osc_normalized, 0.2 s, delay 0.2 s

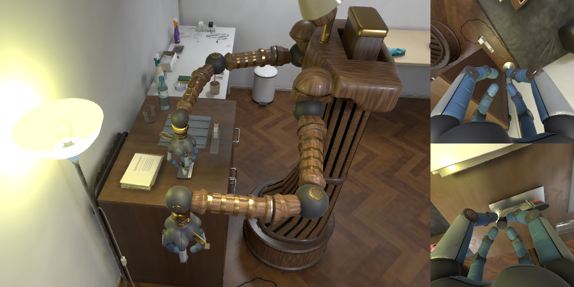R 621 279 932, 0 -1 -100, -88 -48 1, 33, tips 0 -27 179, 26 0 179, 0 26 179, -27 0 179. L 502 780 1017, 0 0 -100, -17 99 0, 33, tips 0 26 179, 26 0 179, 0 -26 178, -27 0 179. Base. Camera 311 1361 2062, 10 -74 -67, -99 -14 0

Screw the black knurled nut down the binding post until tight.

[0.002, 0.003, -0.003, 0.011, 0.006, 0.250, 0.66, 0.000, 0.000, 0.000, 0.000, 0.000, 0.000, 0.000, 0.000, 0.000, 0.000, 0.000, 0.000, 0.000, 0.000, 0.000, 0.000, 0.000, 0.000, 0.66, 0.000, 0.000, 0.000, 0.000, 0.000, 0.000, 0.000, 0.000, 0.000, 0.000, 0.000, 0.000, 0.000, 0.000, 0.000]
